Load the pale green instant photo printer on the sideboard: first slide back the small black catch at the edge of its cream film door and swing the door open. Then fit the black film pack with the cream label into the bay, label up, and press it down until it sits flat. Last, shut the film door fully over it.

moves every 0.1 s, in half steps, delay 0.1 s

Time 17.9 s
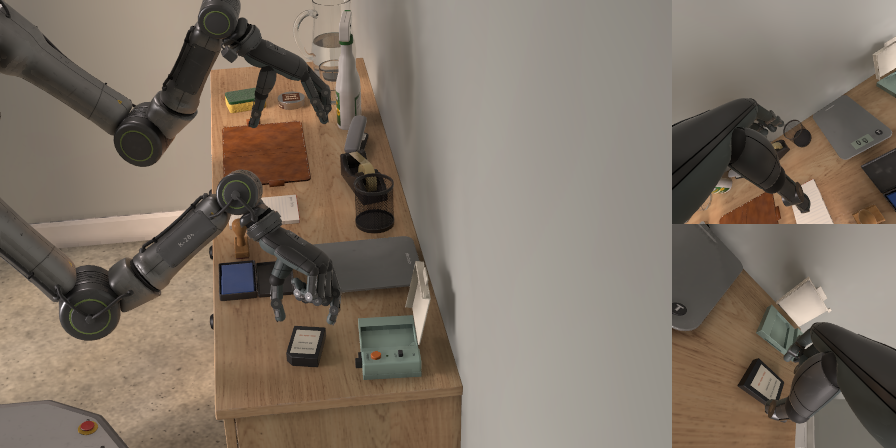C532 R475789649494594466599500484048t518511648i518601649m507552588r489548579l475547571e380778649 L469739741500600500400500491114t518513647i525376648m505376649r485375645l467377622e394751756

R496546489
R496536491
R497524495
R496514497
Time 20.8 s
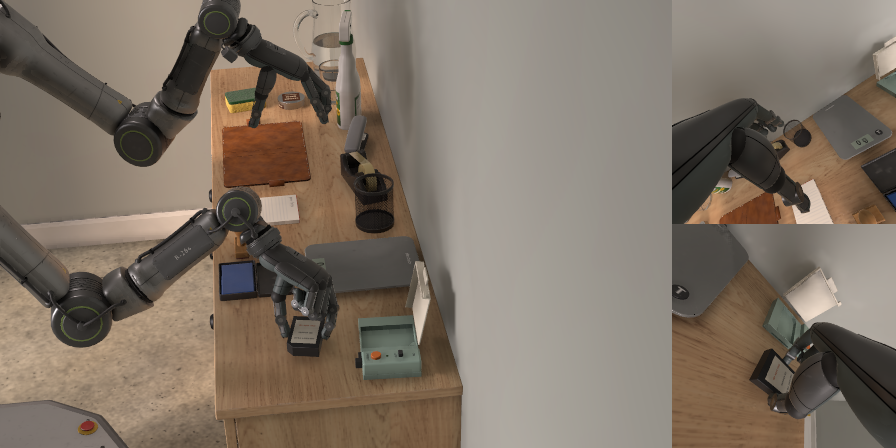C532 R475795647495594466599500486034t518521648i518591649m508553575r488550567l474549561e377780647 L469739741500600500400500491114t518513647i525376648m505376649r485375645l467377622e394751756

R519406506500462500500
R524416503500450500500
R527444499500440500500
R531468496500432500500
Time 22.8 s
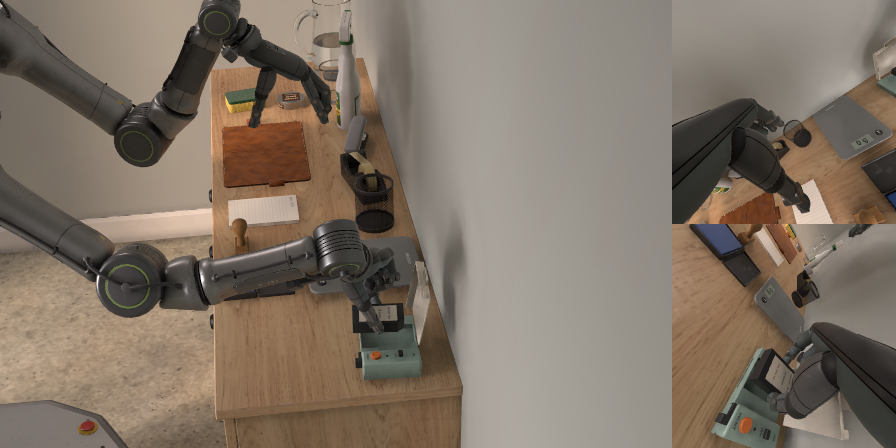C532 R507789646534594500501500600033t518521648i518591649m508553575r488551567l474549560e409744617 L469739741500600500400500491114t518513647i525376648m505376649r485375645l467377622e394751756

R510510502
hold
R498498502498500500500
R498496502
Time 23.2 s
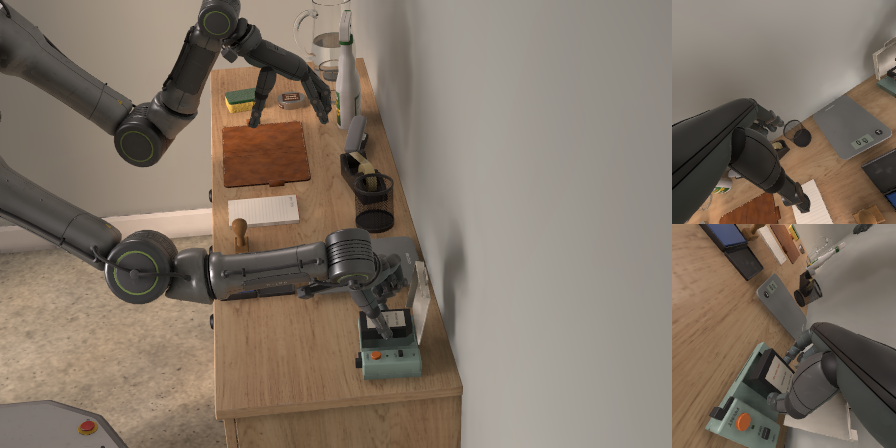C532 R510791646534594501498499600033t518521648i518591649m508553575r488551567l474549560e412739619 L469739741500600500400500491114t518513647i525376648m505376649r485375645l467377622e394751756

hold
hold
R498500502
R500504502
R499510504502500500500
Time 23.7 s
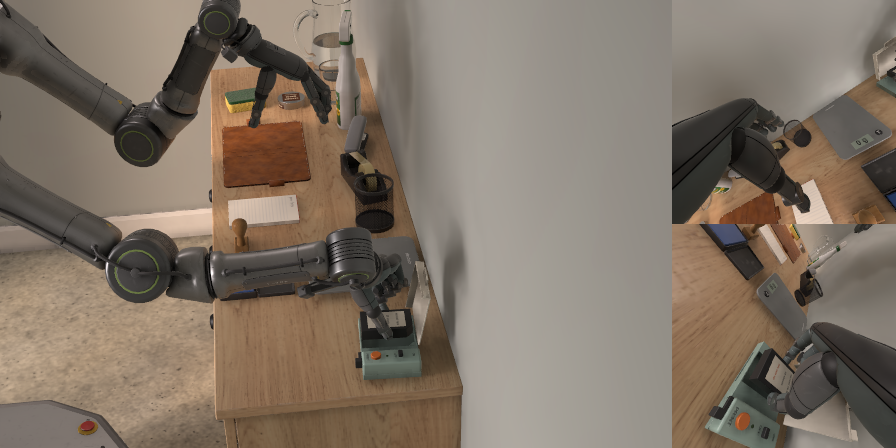C532 R510791646534594501498500600033t518521648i518591649m508553575r488551567l474549560e413739620 L469739741500600500400500491114t518513647i525376648m505376649r485375645l467377622e394751756

R499514504
R499516504
R497516504
R497510504t503520497
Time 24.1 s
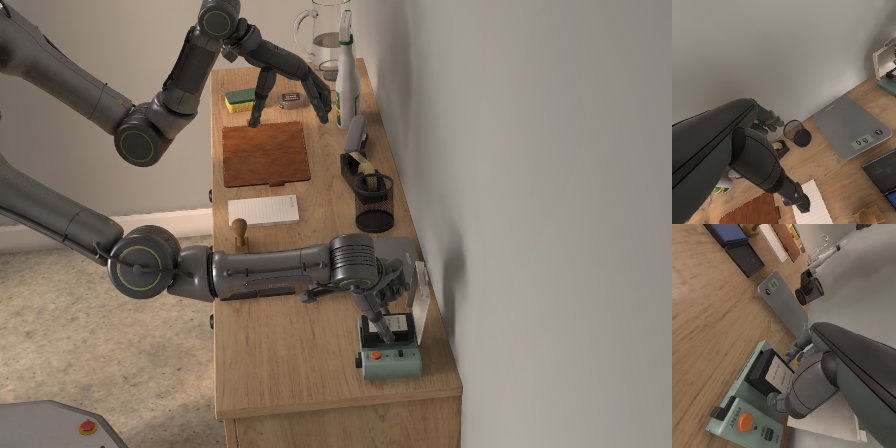C532 R510794646534594501498499600033t518521648i518591649m508553575r488551567l474549560e414738621 L469739741500600500400500491114t518513647i525376648m505376649r485375645l467377622e394751756

R496506501
hold
R496500501
hold
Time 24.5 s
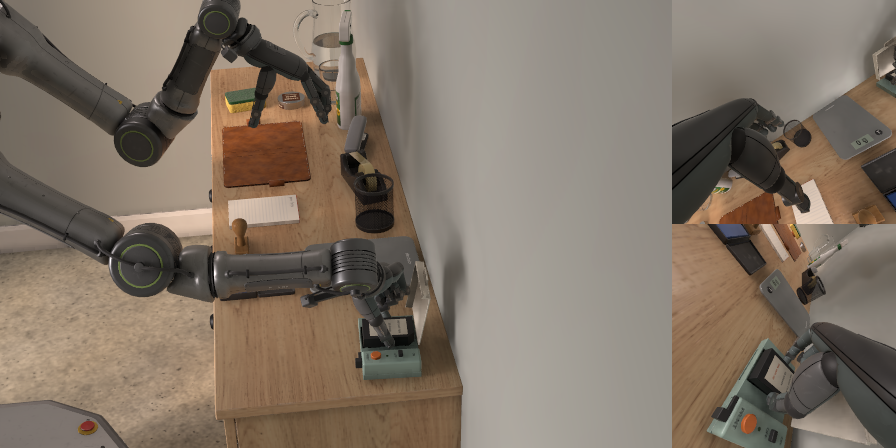C532 R511796647534594502498499600033t519521648i518591649m508553575r488551567l474549560e414738621 L469738741500600500400500491114t518513647i525376648m505376649r485375645l467377622e394751756

hold
Rt501515498i501486498
Rt500505500i500495500
Rt500499500i500501500
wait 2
Rt500499500i500501500
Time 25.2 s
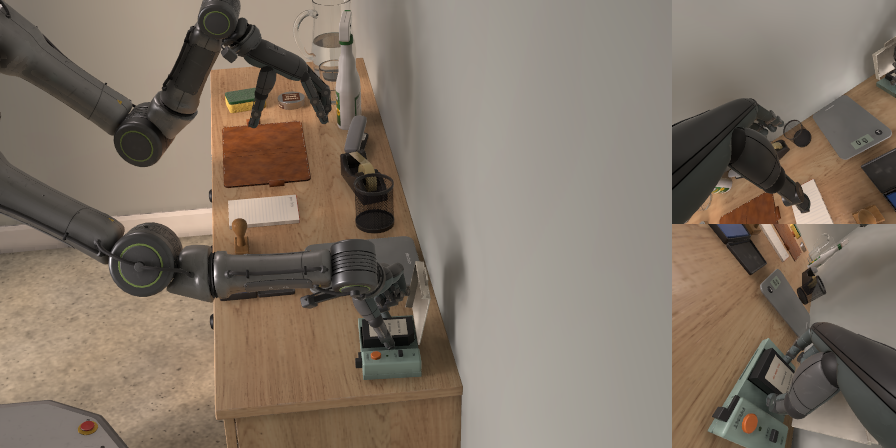C532 R511796646534594501498499600036t519519648i518593649m508553575r488551567l474549560e414738622 L469739741500600500400500491114t518513647i525376648m505376649r485375645l467377622e394751756

Rt500497500i500503500
Rt500495500i500505500m500499504r500499502l500498502
Rt499496500i500503500m500498508r500499504l500499504
Rt499498500i500501500m500498509r500496506l501497505
Rt499500500m499500507r500498507l501499506
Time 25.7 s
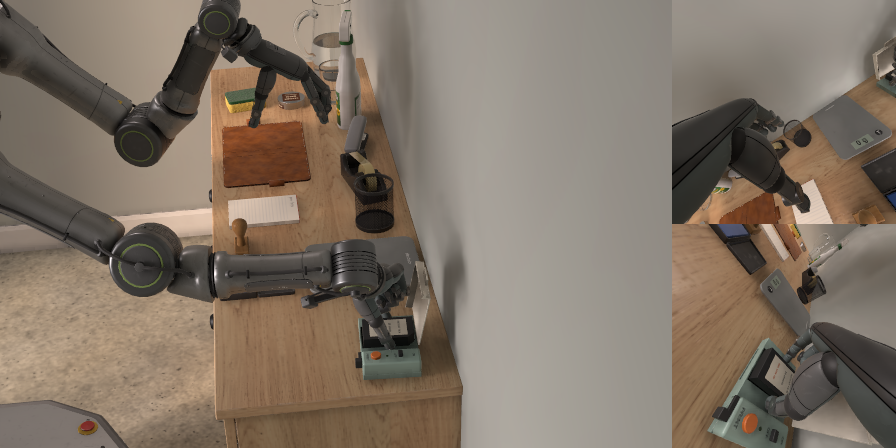C532 R511796646534594501498499600042t519515648i518597649m508552579r488550569l474548563e414738622 L469739741500600500400500491114t518513647i525376648m505376649r485375645l467377622e394751756

R495490503m499501505
R493482503500504500500r500501504l500501503
R494472501500512502500m500500502r500500503l500500502
R492468500501524504500
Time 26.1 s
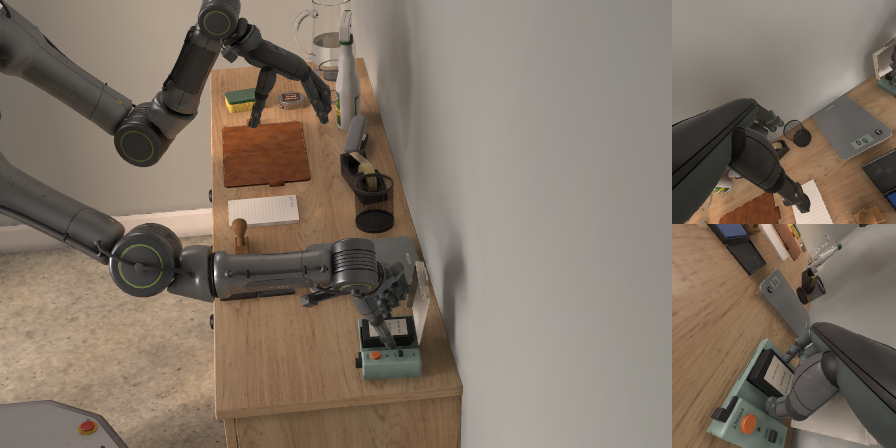C532 R511795647534594501498499600042t518514648i518597649m507552587r488548576l474547569e414738621 L469739741500600500400500491114t518513647i525376648m505376649r485375645l467377622e394751756

R490470498502540511500l501500501
R486476497503554515500l501500501
R483486494504566519500
R481490494506572522500
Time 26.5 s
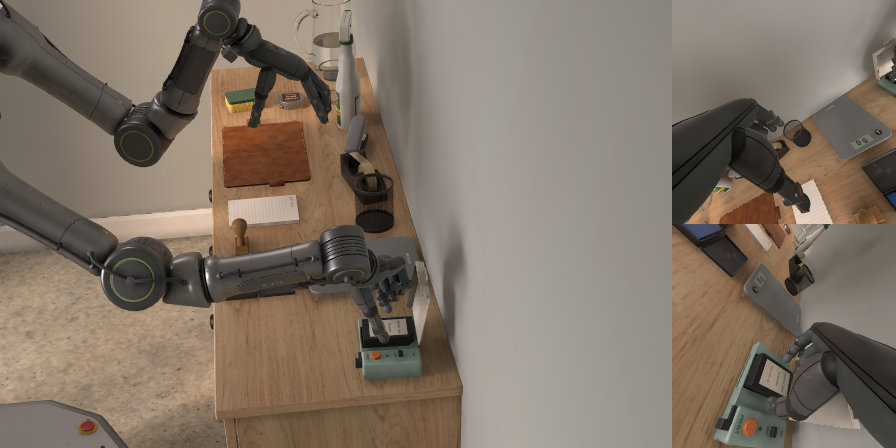C532 R509791646528596496518499598042t518514648i518597649m507552588r488548578l475547570e410743619 L469738741500600500400500491114t518513647i525376648m505376649r485375645l467377622e394751756

R481492494510574520500
R481492492512574521500
R482492490514576519500
R482494490515574517500
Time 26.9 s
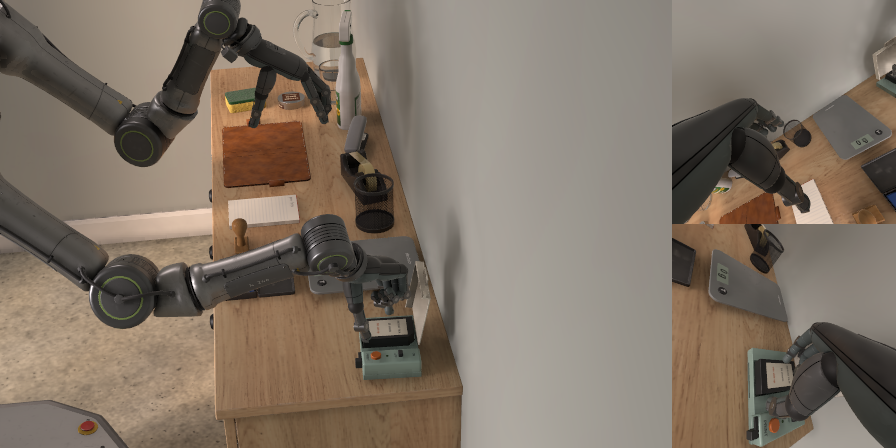C532 R506790644515598492553499585042t518514648i518597649m507552588r488548578l475547571e405750617 L469739741500600500400500491114t518513647i525376648m505376649r485375645l467377622e394751756

R484498491516568513500
R483504493514556511500
R489510494509538506500
R493518496505522503500
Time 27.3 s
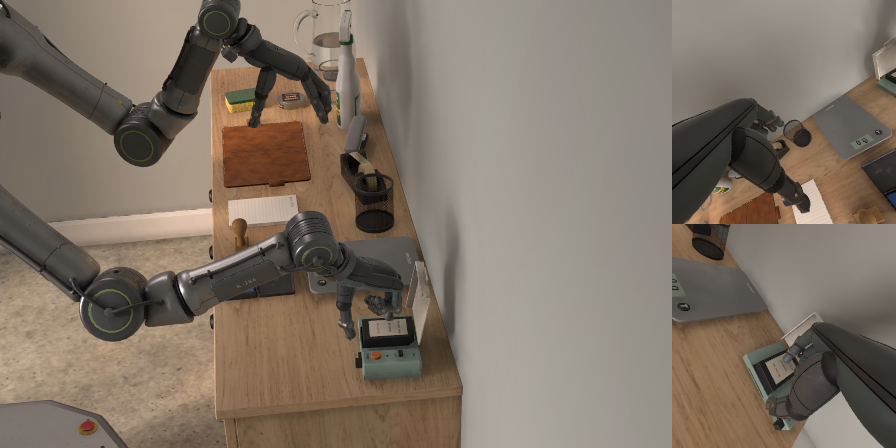C532 R503790643502600498585500553042t518514648i518597649m507552588r488548578l475547571e400755616 L469738741500600500400500491114t518513647i525376648m505376649r485375645l467377622e394751756

R496520501
R496524501
R496524501
R496528499i499501500
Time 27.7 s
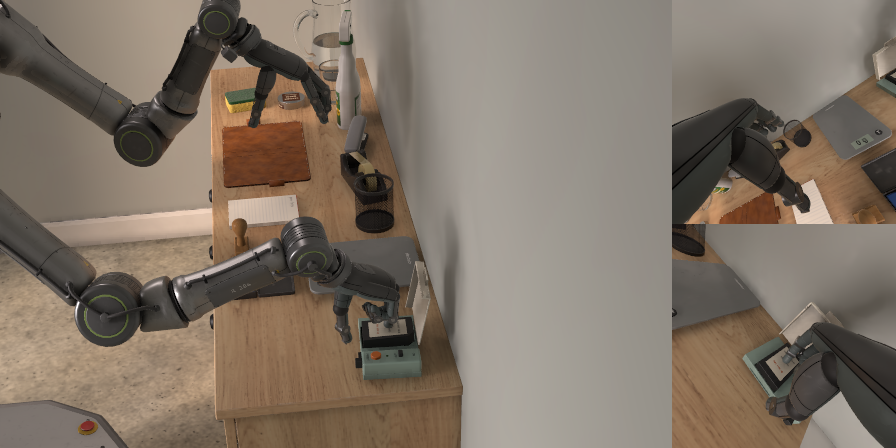C532 R502793642501600501589499545041t518514648i519596649m507552588r488548578l475547571e398757616 L468738741500600500400500491114t518513647i525376648m505376649r485375645l467377622e394751756

R496532499
R496534499
R496534499
R494534499
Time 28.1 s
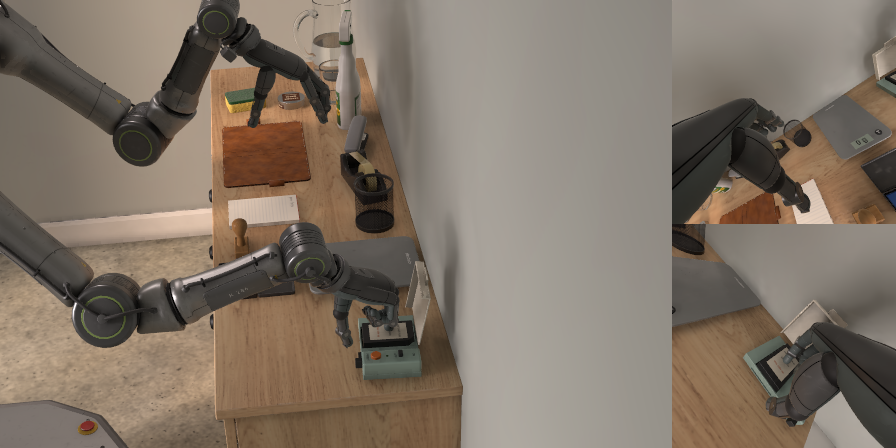C532 R502795642503600501589497545041t518514648i518595649m507552588r488548578l475547571e397758617 L468738741500600500400500491114t518513647i525376648m505376649r485375645l467377622e394751756

R494534499i500503501
hold
hold
Ri500505502
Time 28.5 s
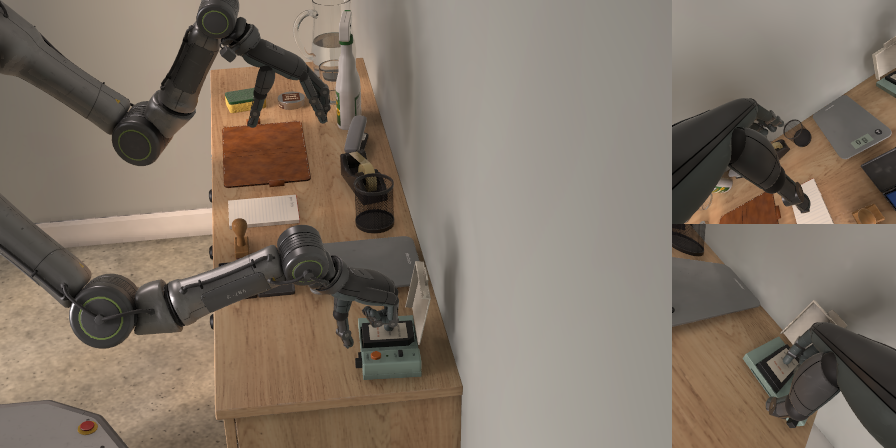C532 R503795643505600502589495545040t518514648i517594648m507552588r488548578l475547571e397759616 L468738741500600500400500491114t518513647i525376648m505376649r485375645l467377622e394751756

hold
Ri501506502
Ri501507501
hold
R494530499t500503500i500497500
R494520499t500507500i500492500
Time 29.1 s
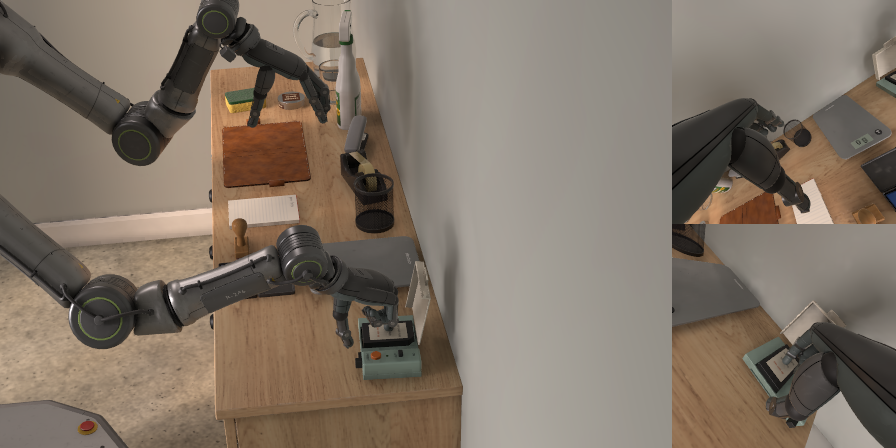C532 R503795643505600502589495545040t518515648i518594649m507552588r488548578l475547571e397759616 L468738741500600500400500491114t518513647i525376648m505376649r485375645l467377622e394751756

R494502499496502511500t500510500i500489500
R494476499496506509500t500511500i501495500
R498448502498516502500t500504500i501493500
R506416511502530492500t500503500i500493500
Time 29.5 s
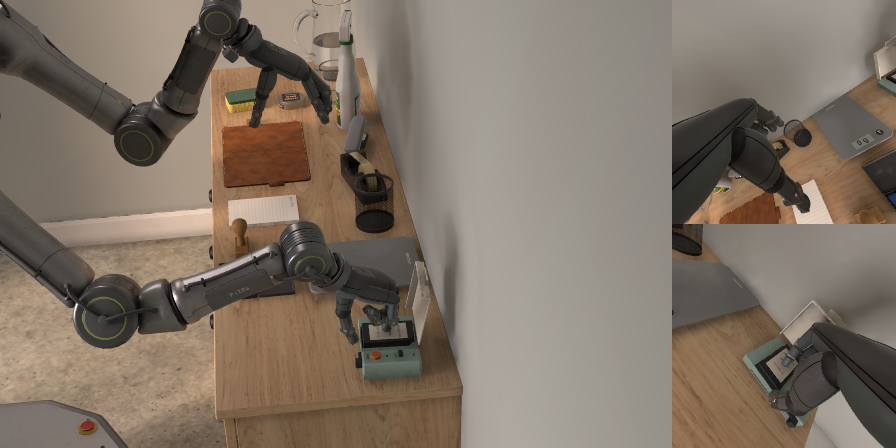C532 R503794642502600501590498543026t518526648i518588649m507551588r488548578l475547571e397759617 L469739741500600500400500491114t518513647i525376648m505376649r485375645l467377622e394751756

R514396521503544484500t500503499i500494499
R519394526504554478500t501516496i502484496m500500497r500501498l500500498
R534400525505552475500t500501500i500499500m500500501r500500501l500499500
R549406520503542474500t500505499i500494499m500500499r500500499l500500499
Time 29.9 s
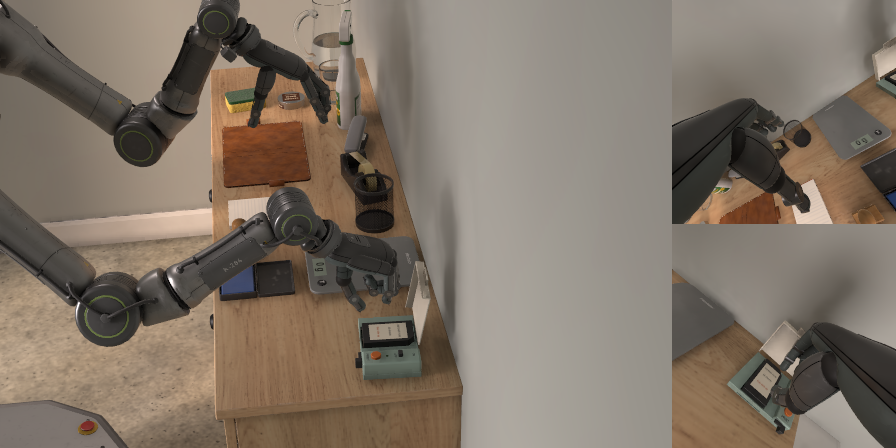C532 R506777645512599502598488519010t518535646i519575647m507551586r488548577l475547570e398759619 L468738741500600500400500491114t518513647i525376648m505376649r485375645l467377622e394751756

R564424515502528478500t500493502i499507502m500501502r500500501l500500501
R576444509500514482500
R575474505
R562502504
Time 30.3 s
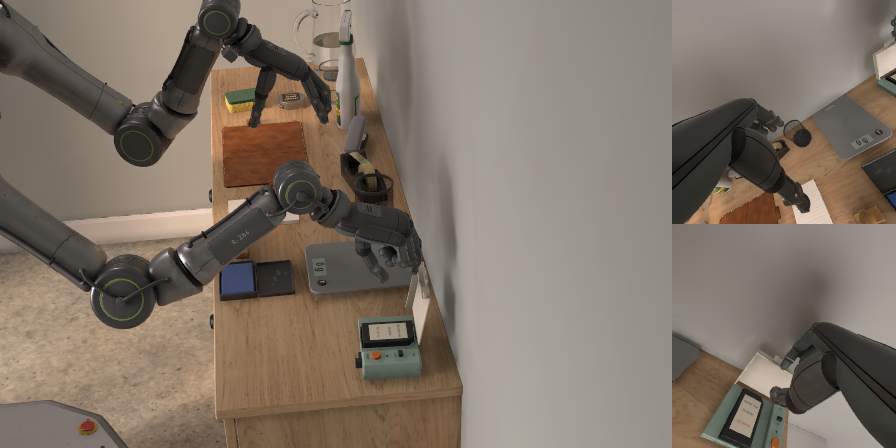C532 R518766647524597501597476503020t518529648i518582649m507552588r488548578l474547571e403755625 L469738741500600500400500491114t518513647i525376648m505376649r485375645l467377622e394751756

R540524504501500496500
R516532503
R489528502
R463520501
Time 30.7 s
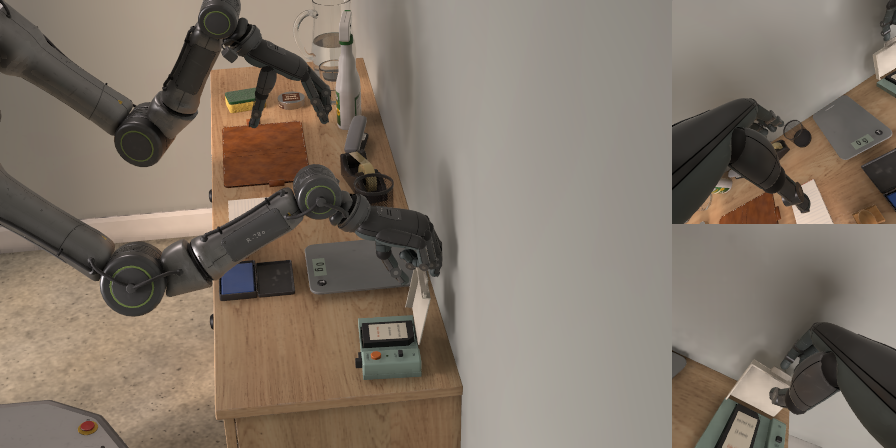C532 R524769647525597501597475502021t518529648i518583650m507552588r488548578l474547571e407751627 L469739741500600500400500491114t518513647i525376648m505376649r485375645l467377622e394751756

R441512500500500502500
R423512499499500506500
R413520499498500512500
R407534497498500518500
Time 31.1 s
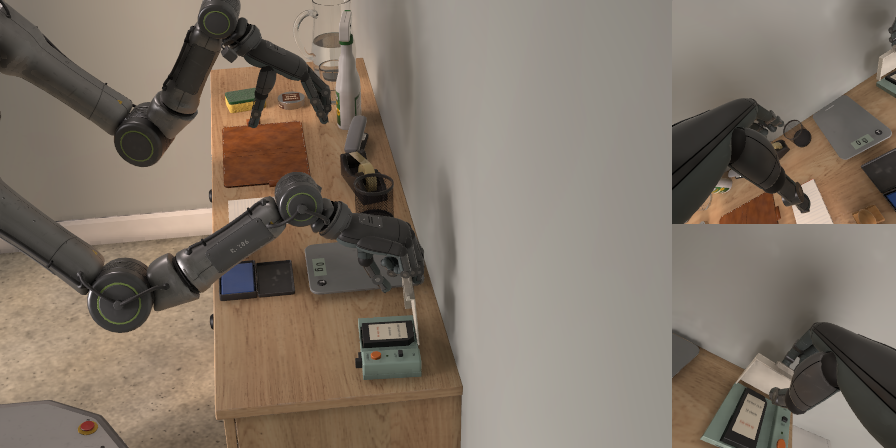C532 R515772647524597501597476502021t518529648i518583650m507552588r488548578l474547571e401757626 L469738741500600500400500491114t518513647i525376648m505376649r485375645l467377622e394751756

R411550498500498522500
R418564500499498526500
R433572501499498526500
R449570500499500524500
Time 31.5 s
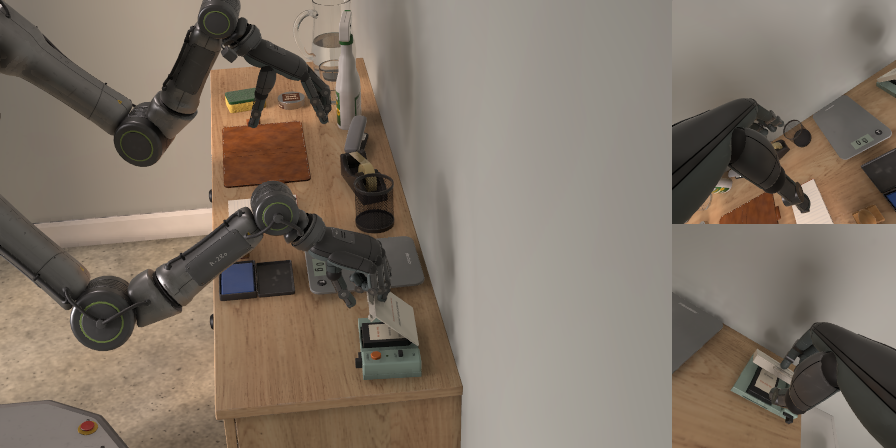C532 R500781647513599500599487503021t518529648i518583650m507552588r488548578l474547571e393765624 L469738741500600500400500491114t518513647i525376648m505376649r485375645l467377622e394751756

R465560501500500520500
R479542502499500514500
R487528502500500510500
R494518501
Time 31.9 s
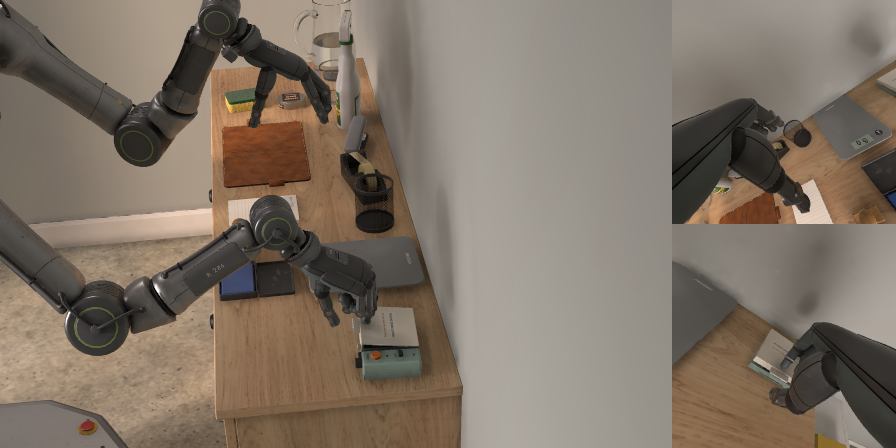C532 R494791647502600500600498503021t518529648i518583650m507552588r488548578l474547571e390768625 L469738741500600500400500491114t518513647i525376648m505376649r485375645l467377622e394751756

R496512501
R498508502
R498506502
hold
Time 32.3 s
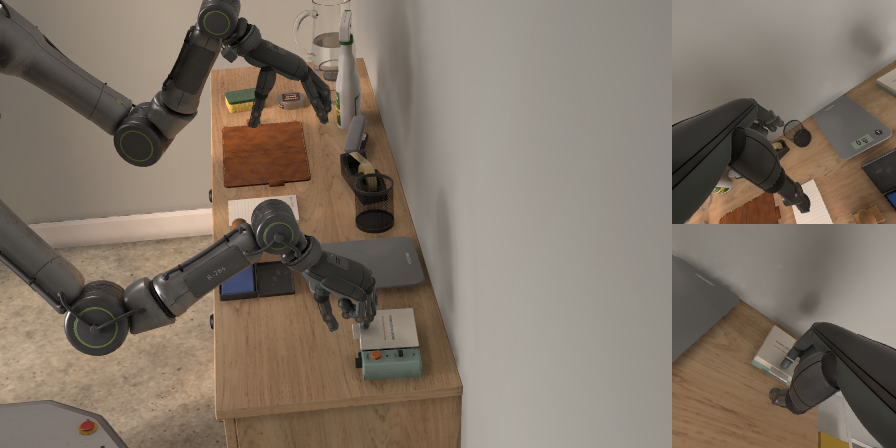C532 R494792647500600500600500503021t518529648i518583650m507552588r488548578l474547571e390768625 L468738741500600500400500491114t518513647i525376648m505376649r485375645l467377622e394751756

hold
R498506500
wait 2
R496498501
R496486501t500496500i499505500
R492466498t500493500i499510500
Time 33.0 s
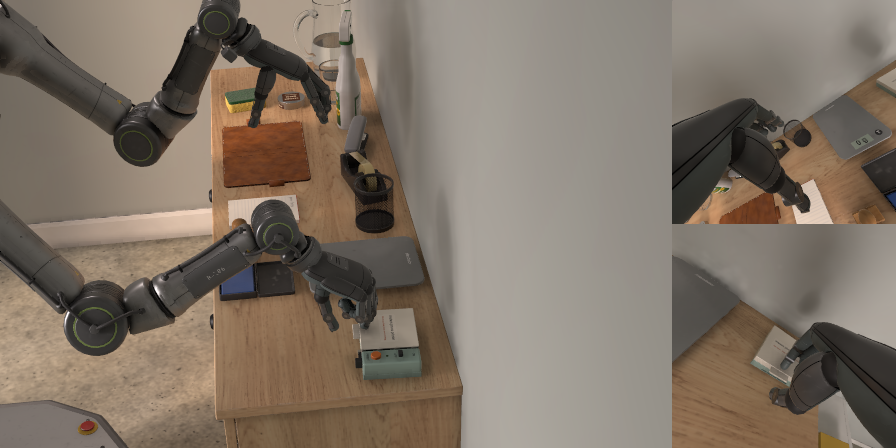C532 R494792647501600500600499503021t518528648i518583649m507552588r488548578l474547571e390768625 L469739741500600500400500491114t518513647i525376648m505376649r485375645l467377622e394751756

R487442495t500490500i500512499
R472424488t500489500i500510500
R456418483t500489500i500509500
R444420476t500489500i500509500
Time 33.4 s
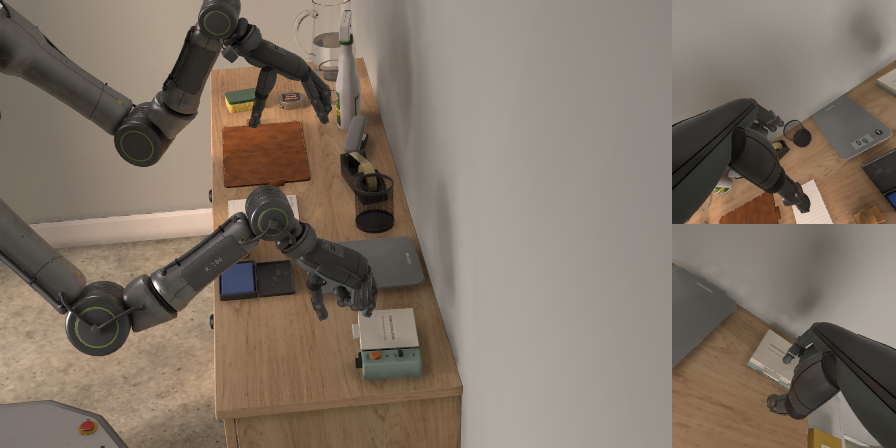C532 R491784645500600500600500503040t518516648i518596649m507552589r488548578l474547571e391767623 L469738741500600500400500491114t518513647i525376648m505376649r485375645l467377622e394751756

R438424471t500492500i500507500
R446440475
R459454481
R475474491
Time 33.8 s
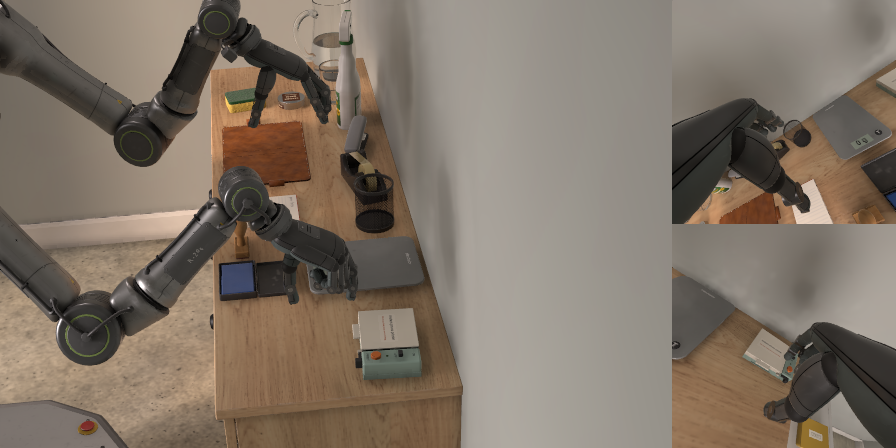C532 R482772641501600500600499503054t518507648i518604649m507552589r488548578l474547571e390765615 L469738741500600500400500491114t518513647i525376648m505376649r485375645l467377622e394751756

hold
hold
hold
R498496502
